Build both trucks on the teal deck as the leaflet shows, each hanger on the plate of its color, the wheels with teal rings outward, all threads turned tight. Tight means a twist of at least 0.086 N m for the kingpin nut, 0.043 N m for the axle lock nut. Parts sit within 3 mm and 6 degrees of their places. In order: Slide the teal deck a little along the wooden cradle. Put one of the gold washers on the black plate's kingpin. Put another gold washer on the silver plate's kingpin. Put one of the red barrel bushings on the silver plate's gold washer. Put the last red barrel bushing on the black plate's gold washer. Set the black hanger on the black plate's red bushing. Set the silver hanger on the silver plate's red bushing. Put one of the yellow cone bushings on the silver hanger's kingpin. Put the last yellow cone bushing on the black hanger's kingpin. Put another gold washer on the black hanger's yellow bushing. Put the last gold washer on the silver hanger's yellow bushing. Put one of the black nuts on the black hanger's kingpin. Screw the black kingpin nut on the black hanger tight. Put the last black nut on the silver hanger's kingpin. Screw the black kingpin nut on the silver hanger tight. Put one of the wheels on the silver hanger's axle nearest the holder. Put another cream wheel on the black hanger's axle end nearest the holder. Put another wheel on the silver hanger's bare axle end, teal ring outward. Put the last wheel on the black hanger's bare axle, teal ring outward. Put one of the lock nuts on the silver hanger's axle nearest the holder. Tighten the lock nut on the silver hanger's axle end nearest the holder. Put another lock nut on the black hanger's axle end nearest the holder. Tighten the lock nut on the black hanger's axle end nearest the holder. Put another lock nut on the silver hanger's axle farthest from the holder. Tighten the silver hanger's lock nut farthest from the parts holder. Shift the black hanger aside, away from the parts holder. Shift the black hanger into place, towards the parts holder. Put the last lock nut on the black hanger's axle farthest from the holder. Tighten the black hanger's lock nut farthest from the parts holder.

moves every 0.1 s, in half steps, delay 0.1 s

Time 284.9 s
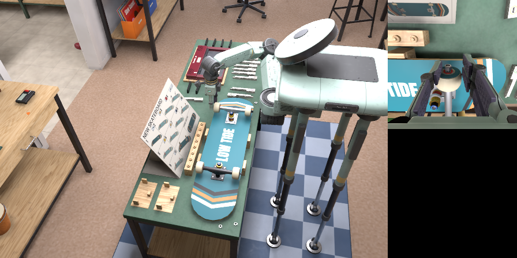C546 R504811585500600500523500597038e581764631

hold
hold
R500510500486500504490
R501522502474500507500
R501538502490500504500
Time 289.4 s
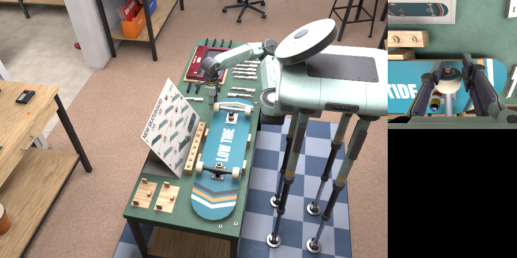C546 R504812585499600497524503597034e581767632

R501542497520500494500
R500532500539500490500
R502516503539500490507
R501504502526500496500
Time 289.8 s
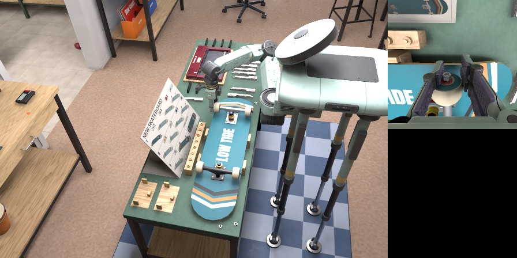C546 R505818585501600503524497597031e579767632

R500498500507500500500
R499470498486500504500
R498446497469500508490
R498464497462500507500
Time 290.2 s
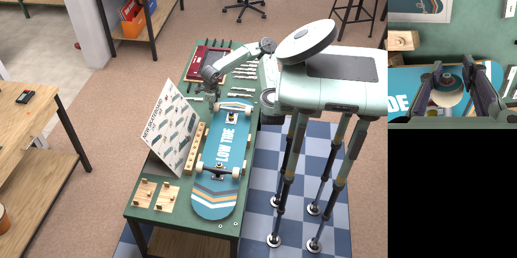C546 R505816585502599510523490597038e577763631

R500504500465500508500
R500534500491500501500
R501544497520500494500
R500532500539500490500
